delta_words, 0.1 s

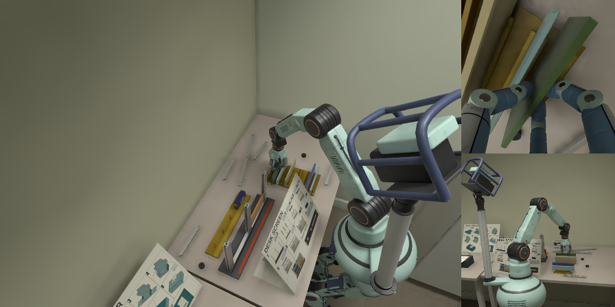R 159 1204 1046, 0 100 0, -90 0 45, 13, tips 0 -14 147, 12 8 147, -13 8 147. Base. Camera 1266, -6 72 69, 100 8 0

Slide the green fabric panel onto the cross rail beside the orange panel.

R right 0 close 13t500514492i483489489m516490490 B500500500
